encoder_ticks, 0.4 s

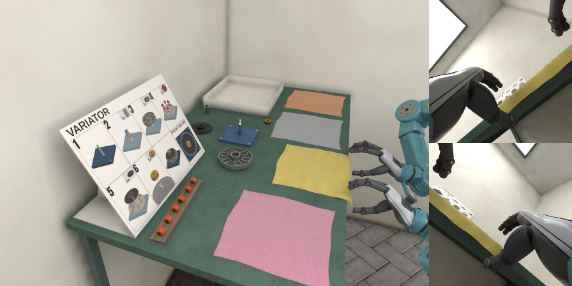R joints 71 29 -119 114 -65 -109 108, 508 -102 -1, 95 2 -31, 31 0 95, 72, tips 15 3 125, 21 90 125, 4 90 125. L joints 70 27 -119 114 -64 -113 105, 502 98 1, 95 3 -30, -30 -1 -95, 72, tips 15 -4 125, 21 -90 125, 4 -91 126. Torso joints 159. Base. Camera 598 860 565, 35 -79 -50, -92 -40 0
2857,2383,690,3349,1313,809,3282,72,15,3,125,21,90,125,4,90,125,2844,2351,700,3346,1316,762,3239,72,15,-4,125,21,-90,125,4,-91,126,159,0,0,2048

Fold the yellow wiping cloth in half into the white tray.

2811,2379,721,3277,1226,825,3301,72,15,3,125,21,91,125,4,90,125,2801,2352,729,3278,1232,786,3253,72,15,-3,124,21,-91,126,4,-91,126,159,0,0,2048
